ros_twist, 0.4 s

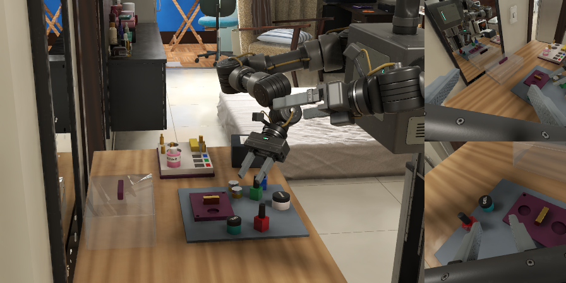R 460 51 957, 57 55 -61, 69 -72 0, 44. L 460 395 1244, 71 -62 -32, -70 -61 -38, 110. Base. Camera 801 1455 1577, -16 -93 -34, -99 16 1

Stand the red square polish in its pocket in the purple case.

right_twist: {linear: {x: -0.062, y: 0.132, z: -0.001}, angular: {x: -0.01, y: 0.00, z: 0.19}}
right_gripper: {position: 0.044}
left_twist: {linear: {x: 0.000, y: 0.001, z: 0.000}, angular: {x: 0.00, y: 0.00, z: 0.00}}
left_gripper: {position: 0.110}
cmd_vel: {linear: {x: 0.000, y: 0.000}, angular: {z: 0.000}}
